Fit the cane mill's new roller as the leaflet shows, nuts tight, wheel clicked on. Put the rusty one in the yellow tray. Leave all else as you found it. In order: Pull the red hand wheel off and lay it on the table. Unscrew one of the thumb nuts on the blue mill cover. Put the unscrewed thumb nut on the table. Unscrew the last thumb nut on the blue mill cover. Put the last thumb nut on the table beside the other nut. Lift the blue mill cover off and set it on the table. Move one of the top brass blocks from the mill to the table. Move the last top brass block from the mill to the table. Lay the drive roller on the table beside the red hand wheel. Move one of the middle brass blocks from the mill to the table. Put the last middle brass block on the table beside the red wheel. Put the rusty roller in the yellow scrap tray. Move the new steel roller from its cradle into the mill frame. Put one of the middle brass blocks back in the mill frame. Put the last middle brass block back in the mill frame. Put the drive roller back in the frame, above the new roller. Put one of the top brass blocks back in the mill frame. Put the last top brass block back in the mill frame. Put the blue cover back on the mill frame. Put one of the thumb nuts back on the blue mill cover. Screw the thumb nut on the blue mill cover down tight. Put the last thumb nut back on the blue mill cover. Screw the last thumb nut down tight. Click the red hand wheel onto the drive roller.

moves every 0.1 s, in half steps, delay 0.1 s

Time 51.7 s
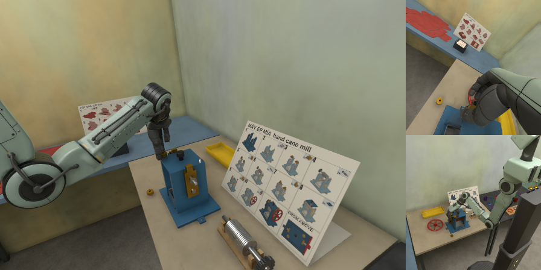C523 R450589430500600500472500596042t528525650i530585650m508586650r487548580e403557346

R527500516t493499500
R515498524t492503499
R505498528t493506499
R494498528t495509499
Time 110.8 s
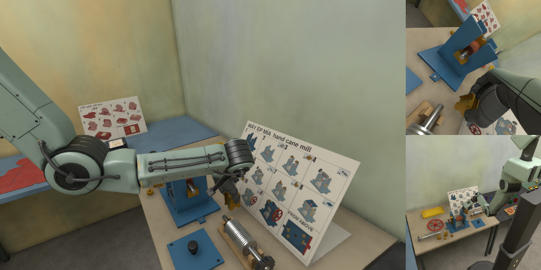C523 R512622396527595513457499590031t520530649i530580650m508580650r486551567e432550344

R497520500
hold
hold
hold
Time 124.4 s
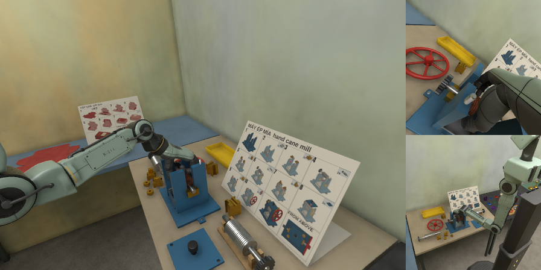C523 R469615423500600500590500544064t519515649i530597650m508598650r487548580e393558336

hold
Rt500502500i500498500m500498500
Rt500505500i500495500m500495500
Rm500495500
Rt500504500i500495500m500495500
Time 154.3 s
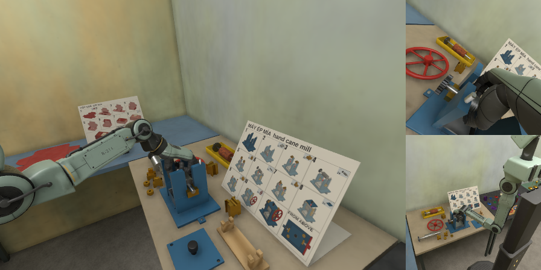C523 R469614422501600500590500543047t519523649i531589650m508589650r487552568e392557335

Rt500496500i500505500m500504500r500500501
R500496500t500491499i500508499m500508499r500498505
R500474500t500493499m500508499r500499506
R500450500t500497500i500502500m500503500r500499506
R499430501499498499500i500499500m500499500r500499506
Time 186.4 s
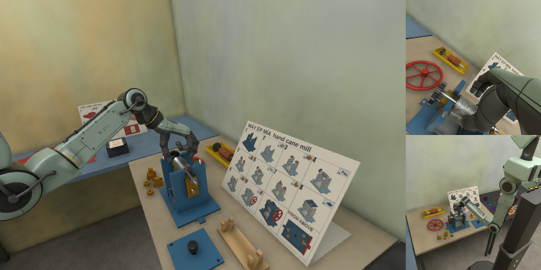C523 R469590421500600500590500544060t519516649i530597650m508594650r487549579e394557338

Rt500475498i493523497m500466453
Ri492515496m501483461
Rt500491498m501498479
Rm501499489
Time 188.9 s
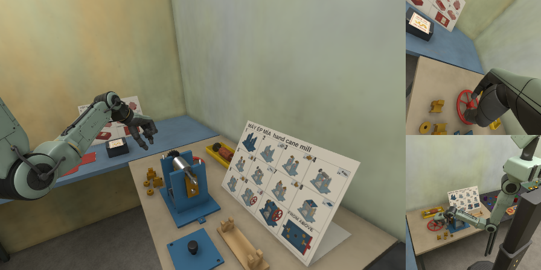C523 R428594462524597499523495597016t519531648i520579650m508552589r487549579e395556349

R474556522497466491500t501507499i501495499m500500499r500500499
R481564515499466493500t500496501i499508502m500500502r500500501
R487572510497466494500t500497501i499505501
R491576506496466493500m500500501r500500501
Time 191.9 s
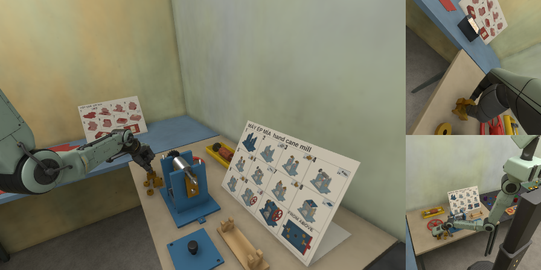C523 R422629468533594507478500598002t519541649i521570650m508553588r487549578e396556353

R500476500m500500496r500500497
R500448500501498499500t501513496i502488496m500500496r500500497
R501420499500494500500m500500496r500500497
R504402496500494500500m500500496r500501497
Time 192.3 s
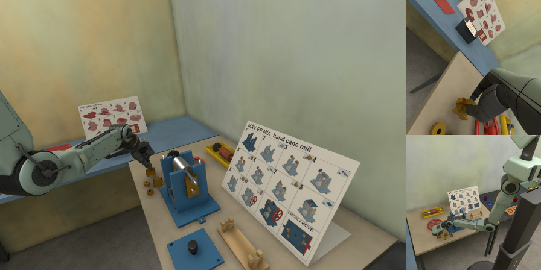C523 R422621468534594508477500597000t520542648i522570650m508552583r487549574e396556351

R509396492500494500500m500500496r500501497
R513400487497492500500
R520402483497492500500m500500497r500501497
R531406478500492500500
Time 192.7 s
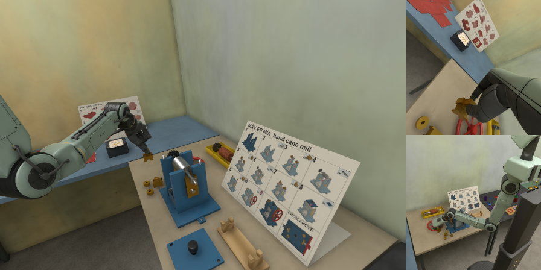C523 R424599465533594510471500596000t520542648i522570650m508553579r487550571e396556350

R546422464499492501500m500501498r500501498
R562440451497492500500r500501498
R570456443497494500500
R574466439499494501500
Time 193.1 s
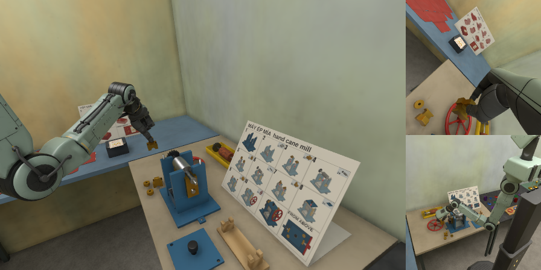C523 R435584457532594513465499594001t520542648i522570650m508554576r487551568e398556349

R577468439500494500500
R579470437499494499500
R579480437497492500500
R573496443497492500500
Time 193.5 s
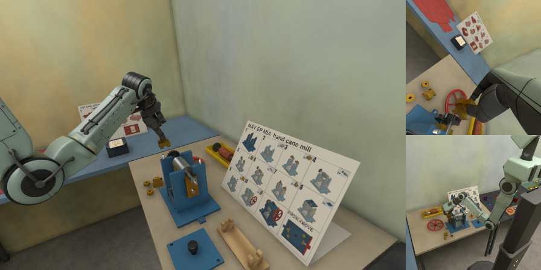C523 R452577443531594515461499592001t520542648i522570650m508554576r487551567e401556347

R550518460497494500500
R524532479499496499500
R507524493499498499500
hold
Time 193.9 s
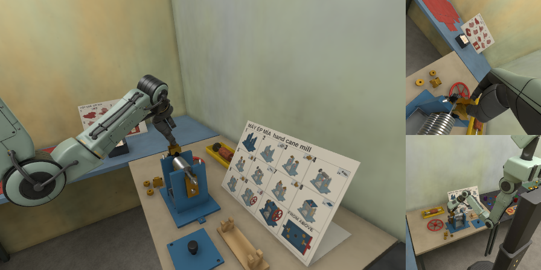C523 R461582436531594516456499590001t519542648i522570650m508554576r487551567e403556346

hold
R501500499499502499500
R503502497
R500506497499502499500
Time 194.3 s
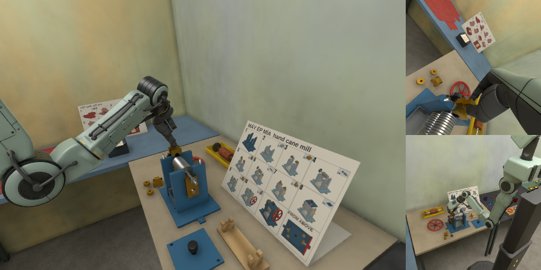C523 R462582436531594515457500590001t519542648i522570650m508554576r487551567e403556346

R499512499500502497500
R497518500
R500520500
R501524499
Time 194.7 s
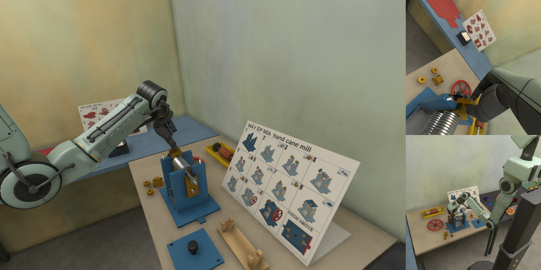C523 R461586436533593514458501591001t519542648i522570650m508554576r487551567e402556345

R501526499
R499516499
hold
hold
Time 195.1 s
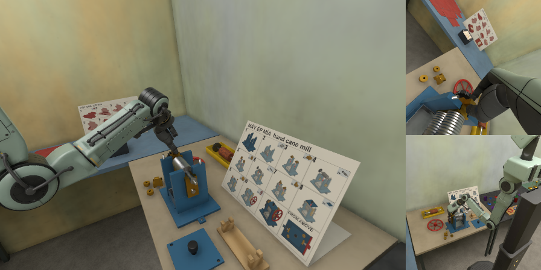C523 R462590436533593514458501591001t519542648i522570650m508554576r487551567e401557344

R500500500
Rt501510497i501491497
R500500500t500503499i500497499
R500500500500502500500t500499500i500501500
hold
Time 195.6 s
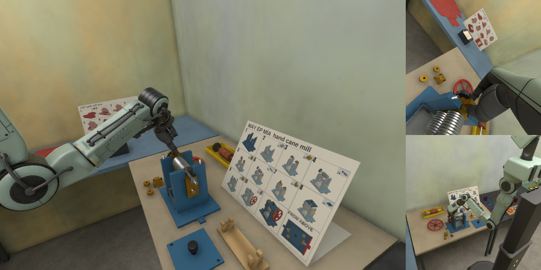C523 R462590436533593514458501591002t519541648i521570650m508554576r487551567e401557344

Rt500499500i500501500
Ri500501500
Rt500497500i499503500
Rt500493500i499508500m500500502r500499504
R500496500i499507500m500497505r500497507
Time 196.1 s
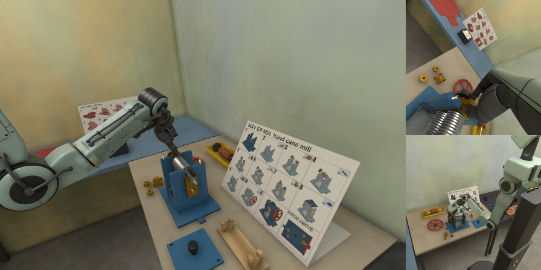C523 R462590436533593514459501591007t519538649i521573650m508554576r487551567e401557344

R500478500m500499508r500497508
R496458501m500500505r500499507
R479456510499504501500m500500503r500500505
R457470516499510501500m500500503r500500504
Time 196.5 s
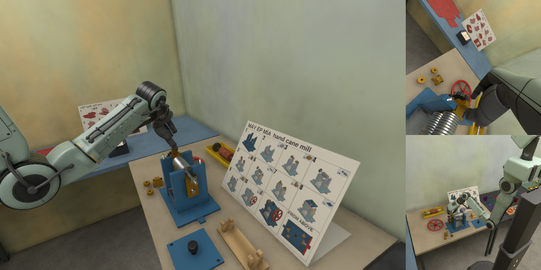C523 R461584436533593514459501591014t519533648i520580650m508552583r487548577e401556344

R442506523500510500500
R430544526500508500500m500500503
R429562527501508501500m500500503
R432566527501508501500
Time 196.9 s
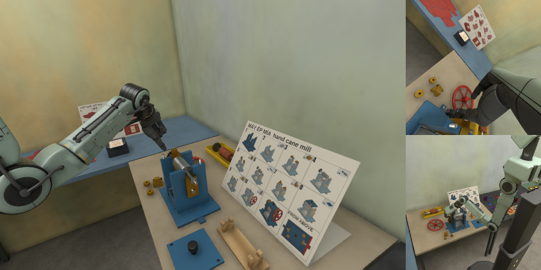C523 R447588441533594511466502594014t519533648i520580650m508552587r487548579e397557342

R442576523501508501500m499501502
R455586516501508501500
R470592509503508500500m500501501
R482592507503508500500
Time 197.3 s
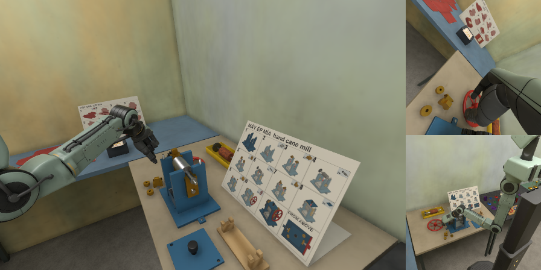C523 R436605446533594508472501596015t519533648i520580650m508552589r487548579e393557337

R491576503501506501500
R497556500501504501500
R500530500
hold
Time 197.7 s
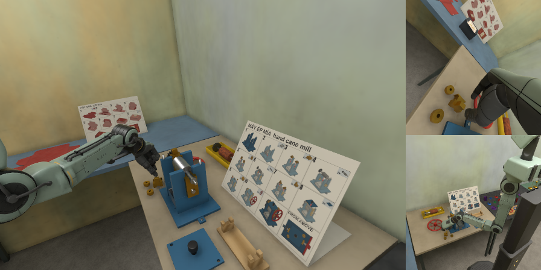C523 R434620446533594507477501597015t519533648i520580650m508553589r487548580e392557336

R500500500501500499500
hold
hold
R500518500500502500500
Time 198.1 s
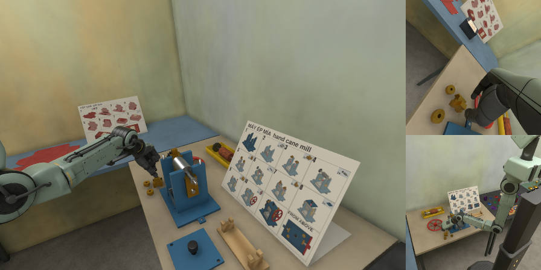C523 R434620446534594508477500597015t519533648i520580650m508553589r487548580e392557335

R500538500
R500542500
R500536500
R500520500
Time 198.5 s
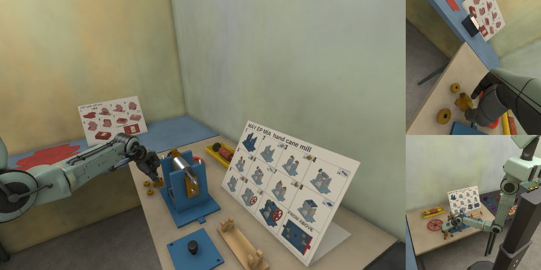C523 R434628446534594507478500597015t519533648i520580650m508553589r487548580e392557336

hold
hold
Rt500501500i500499500
R500500500t500505500i500496500
hold
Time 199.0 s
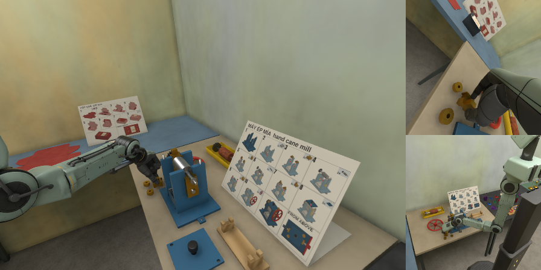C523 R434629446534594508477500597014t519533648i520580650m508553589r487548580e392557336

Rt500504500i500496500
Rt500504500i500496500
Ri500496500
Rt500504500i500495500
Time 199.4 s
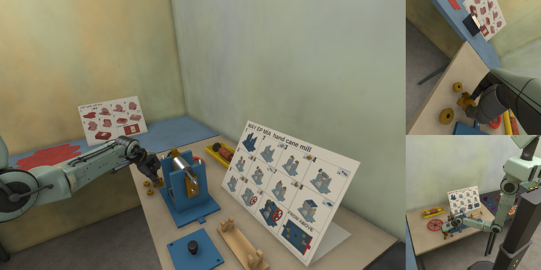C523 R434629446534594508477500597006t519539649i521574650m508553589r487548580e392557336

Rt500499500i500495500
Ri500495500
Rt500501500i500499500
Rt501507498i501495498m500500499r500500499
Rt501513497i502490496m500500496r500500497
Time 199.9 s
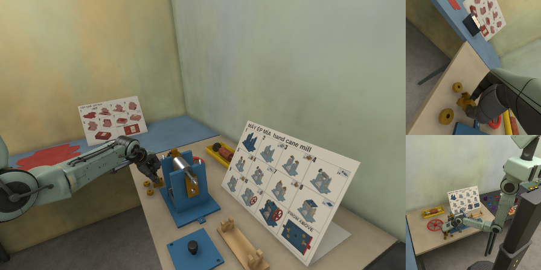C523 R434629447534594508477500597004t519539649i521570651m508553589r487548579e392557336

R501496499t501515496i502487495r500500496
R500474500m500500496
R500448500m500500496r500500497
R501422499500496500500t502513496m500500496r500500497
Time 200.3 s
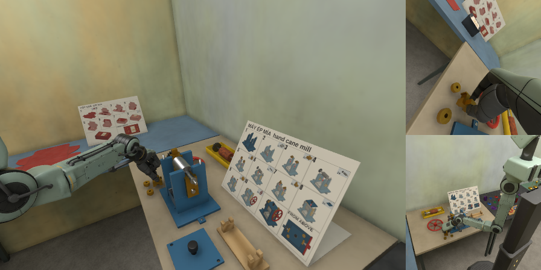C523 R434625446534594508477500597001t519541648i522569650m508553585r487548576e392557336

R501404496499494501500m500500496r500500497
R504396496499494501500m500500496r500501497
R507396493500494500500r500501497
R511396489500494500500m500500497r500501497
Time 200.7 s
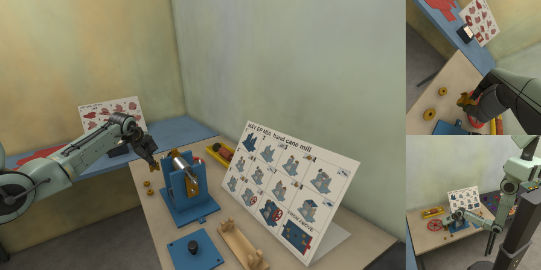C523 R435605446533594509473500596001t519541648i522569650m508553580r487549572e392557335

R516398485499494501500m500501497r500501497
R523402478499494501500
R532408469500494500500
R547428454499494499500m500500499r500502499
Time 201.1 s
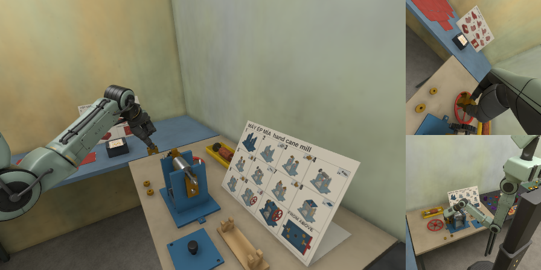C523 R439583441532594511469499595001t519541648i522569650m508554576r487550568e393557337

R560452439497494500500
R569470430499496501500
R573480429499496501500
R573484426497494500500
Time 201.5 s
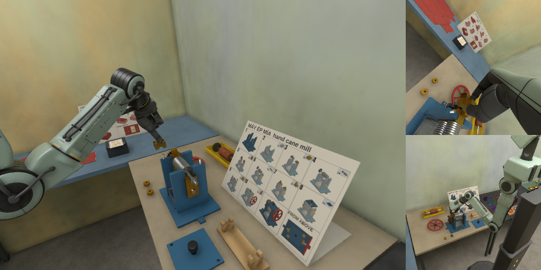C523 R452574428532594513465499594001t519541648i522569650m508554576r487552567e395557339

R572486427499494499500
R573490426499496499500
R572496427497496500500
R566518433497494500500
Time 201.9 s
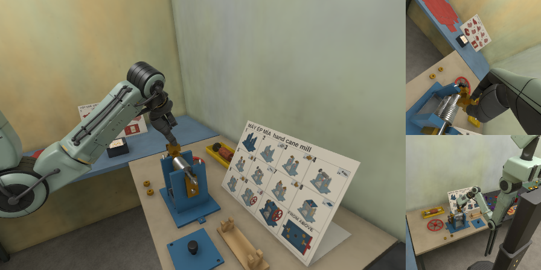C523 R468571412531594515461499592001t519541648i522569650m508554576r487552567e400557340

R557542444497494500500
R534554467497494500500
R514548486
R501528496
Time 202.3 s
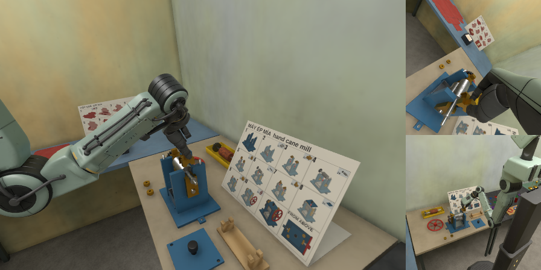C523 R478580402530594515456499590001t519541648i522569650m508554576r487552567e404557340

hold
hold
hold
R501500499501500499500
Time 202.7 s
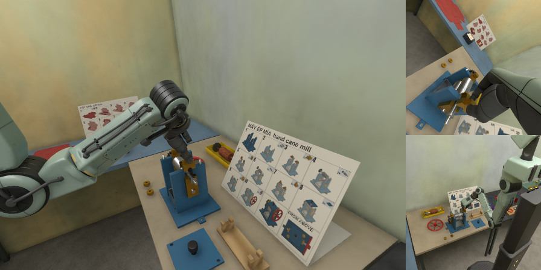C523 R478583402531594515456500590001t519541648i522570650m508554576r487552567e403557339

R500500500503502500500
R499500499504504501500
hold
R499498499504502499500
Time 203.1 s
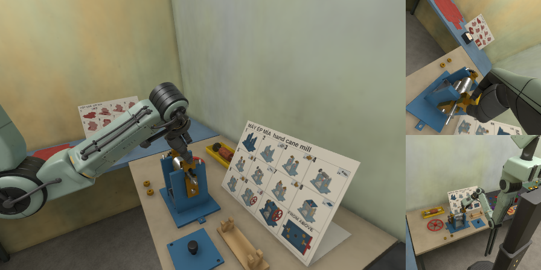C523 R478583402531594516458498591001t519541648i522569650m508554576r487552567e402557339

R500500500504502499500
R499504499503502500500
R499510499503502500500
R500516500
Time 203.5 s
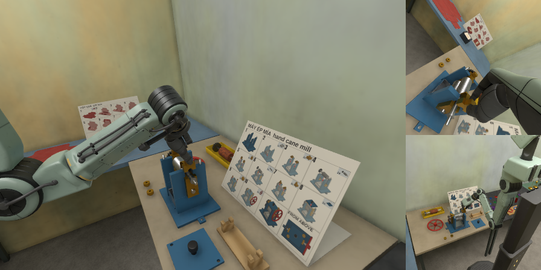C523 R478584402531593518459496591001t519541648i522569650m508554576r487552567e401557338

R500520500
R500526500
R499528499
R499516499
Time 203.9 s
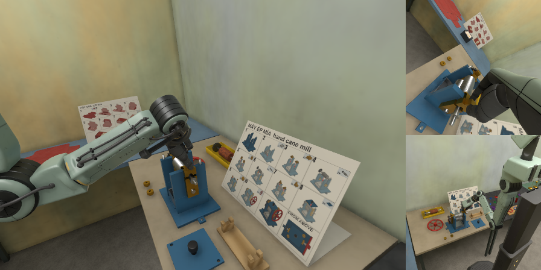C523 R478589402531593518459496591001t519541648i522569650m508554576r487552567e399557338

hold
R500500500
hold
Rt502510497i501490497
Rt501503499i501497499
R500500500501502501500t500499500i500501500
hold
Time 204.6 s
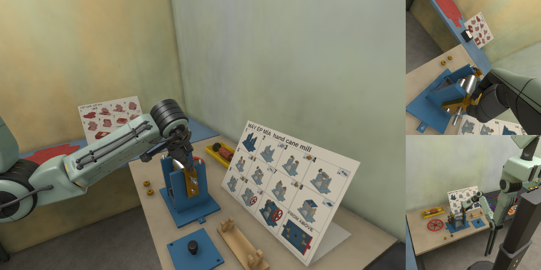C523 R478591402531593518459496591002t519541648i521570650m508554576r487552567e398557337

Rt500499500i500501500
hold
Rt500497500i499503500
Rt501494500i499506500m500499503r500499503
R500496500t501495500m500500505r500499506
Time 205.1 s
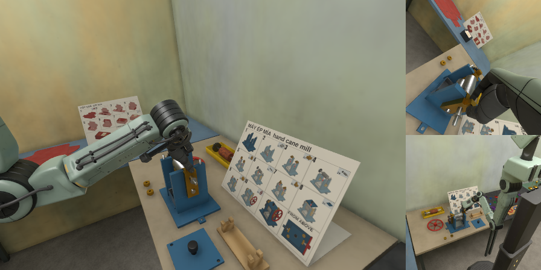C523 R478591402531593519460495592007t519538648i521573650m508554576r487552568e398557337

R500478500t500498500m500499509r500499506
R500460500499498499500m500499508r500499507
R500470500m499501505r500498505
Rm499500503r500498505
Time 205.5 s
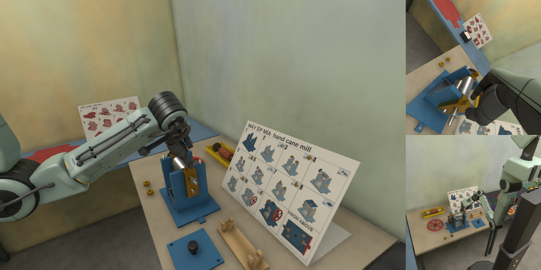C523 R478585402532593519459496591012t519534649i521578650m509552585r487550576e399557338

Rm500500503
R500500500m500499503
Rm500500502
Rt500495501i500507501m499500505
Rt500481503i501521503m499505525
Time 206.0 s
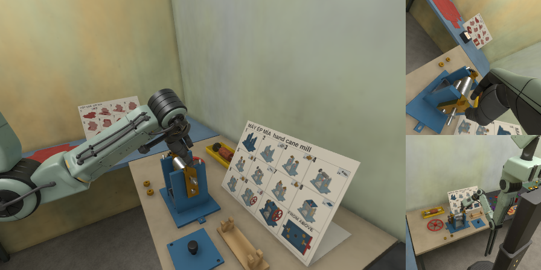C523 R478585402531593518459496591011t519535649i521578650m508552589r487548579e400557338

Rt500465502i504536502m498531551
Rt500460498i507537498m499560553
Rt501471496i507526496m501561533
Ri506512497m503544509
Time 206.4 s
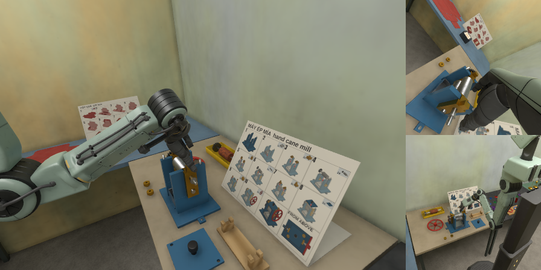C523 R478585402531593518459496591076t519502651i524613652m505580640r487548579e400557338

Rm502521500
hold
R501500496500502503500t500501501i501496501m500497500
R500498472500508506500t500505501i500493501m500491500
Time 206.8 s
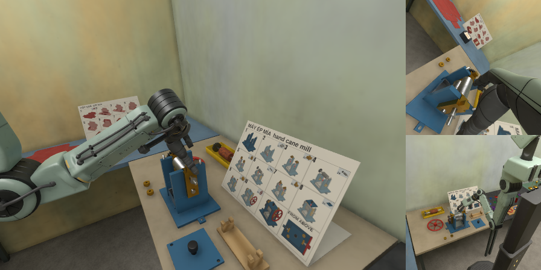C523 R478585402531593518459496591115t520487648i530625649m508625650r487548579e400557338

R502498442498516507500t500508501i500490500m500488500
R503496417498522510500t499510501i500490500m500489500
R503496397497526514500t499511500i500490500m500489500
R504498390496530515500t500511500i500490500m500489500
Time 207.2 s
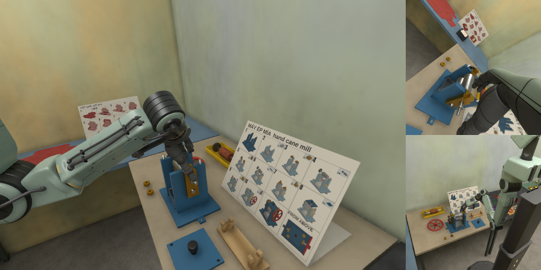C523 R478584390528595515470494595099t520496649i530614650m508613650r487548579e397557336

R506504394496530515500t500510500i500490500m500489500
R504526410496532515500t500510500i500490500m500489500
R504552429494534517500t500511500i500490500m500489500
R503580455494534517500t500510500i500489500m500489500
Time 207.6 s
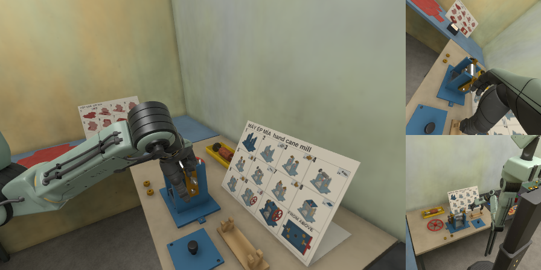C523 R479586367519598509493493599072t519509649i530601650m508599650r487548579e393557335

R503600472494534517500t500510500i500490500m500495500
R502608484494534517500t500509500i500495500m500496500
R503606492496532515500t500499500i500499500m500499500
R501590496497524511500t500503499i500497499m500495499r500500499
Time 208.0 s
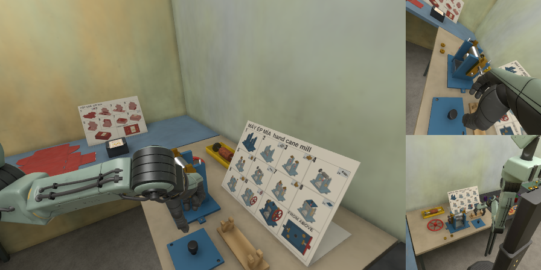C523 R479607360506600502520496598049t519521649i530589650m508590650r487548579e389557335

R500566500497516506500t500501500i500498500m500499500r500500501
R500534500497510503500t500503500r500500501
Rt501507500i500497500m500498500r500500498
R500500500t500501500i501500500m500501500r499500500
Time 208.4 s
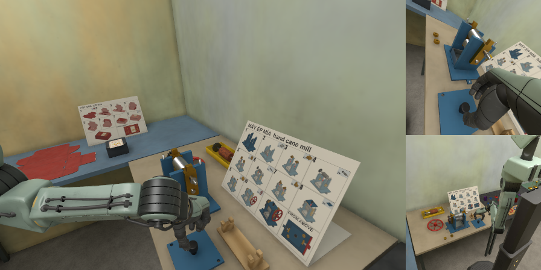C523 R479621359500600500533500594045t519523649i530587650m508587650r487548580e389557335

Ri500501500m500501500r500500501
R500504500r500500501
R500520503t500499500
R499536504
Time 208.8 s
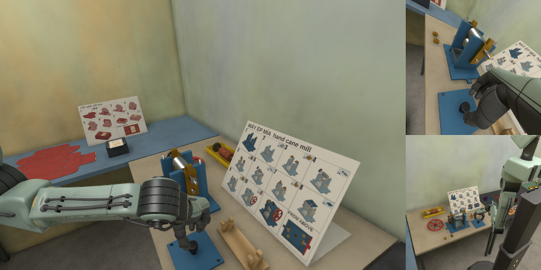C523 R479622359500600500533500594044t520525649i531587650m508588650r487548580e388557335

R499540501
R500536500500500497500
R500522500
hold
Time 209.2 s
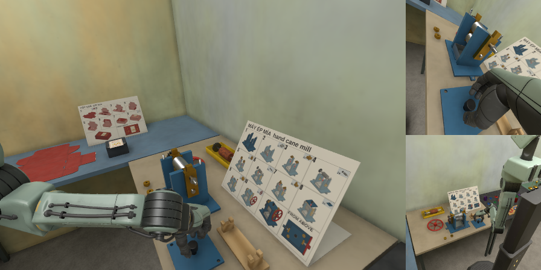C523 R479630359501600500533500594045t520524649i530588650m508588650r487548580e389557335

R500500500500500500500
hold
Rt500502500i500498500m500499500
Rt500505500i500495500m500495500
Rt500505500
